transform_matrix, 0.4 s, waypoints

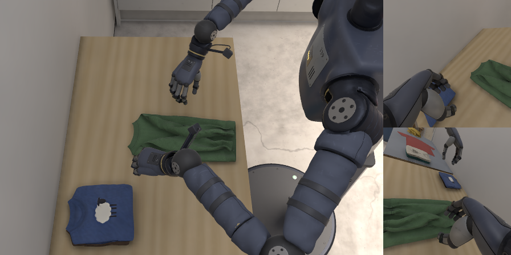R 442 -105 147, -5 15 -99, 54 83 10, 43, tips 15 18 124, 21 76 125, 4 76 125, -12 76 122, -28 78 109. L 516 201 207, -1 -19 -98, -96 29 -4, 42, tips 15 -18 124, 21 -75 126, 4 -75 125, -13 -76 121, -27 -78 109. Base. Camera 407 780 1327, 1 -54 -84, -100 -9 4
right matrix: -0.838 0.544 -0.050 0.442 0.531 0.833 0.154 -0.105 0.125 0.103 -0.987 0.147; gripper: 0.043; thumb: 0.015 0.018 0.124; index: 0.021 0.076 0.125; middle: 0.004 0.076 0.125; ring: -0.012 0.076 0.122; little: -0.028 0.078 0.109
left matrix: -0.289 -0.957 -0.012 0.516 -0.939 0.286 -0.189 0.201 0.185 -0.043 -0.982 0.207; gripper: 0.042; thumb: 0.015 -0.018 0.124; index: 0.021 -0.075 0.126; middle: 0.004 -0.075 0.125; ring: -0.013 -0.076 0.121; little: -0.027 -0.078 0.109
base: 0.000 0.000 0.000

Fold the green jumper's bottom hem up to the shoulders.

right matrix: -0.510 0.859 -0.045 0.524 0.838 0.507 0.202 -0.114 0.196 0.066 -0.978 0.130; little: -0.027 0.078 0.110
left matrix: -0.193 -0.981 -0.026 0.562 -0.955 0.194 -0.223 0.135 0.223 -0.018 -0.975 0.144; little: -0.027 -0.077 0.109
